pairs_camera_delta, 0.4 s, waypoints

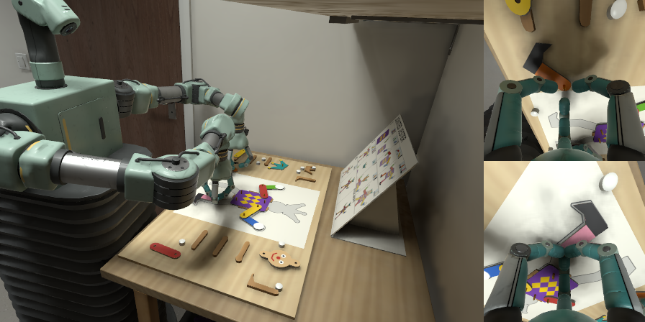R -81 123 949, -6 90 44, 6 -44 90, 0, tips 0 -8 132, 7 4 132, -7 4 132. L -27 24 1143, -4 90 43, 100 0 8, 25, tips 0 21 133, 17 -10 133, -18 -10 133. Base. Camera 547, 4 -90 -44

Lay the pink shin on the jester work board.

R: position x=+0 y=+3 z=+2 rotation rx=+0.0 ry=+0.0 rz=-0.1 grip=-1 thumb thumb_x=+0 thumb_y=+5 thumb_z=-4 index index_x=-7 index_y=-4 index_z=-6 middle middle_x=+8 middle_y=-4 middle_z=-5 | L: position x=-1 y=+10 z=+5 rotation rx=+0.0 ry=+0.0 rz=+0.0 grip=-8 thumb thumb_x=+0 thumb_y=-4 thumb_z=+0 index index_x=-4 index_y=+2 index_z=-1 middle middle_x=+4 middle_y=+2 middle_z=+0 | base forward=+0 left=+0 turn_left=+0.0
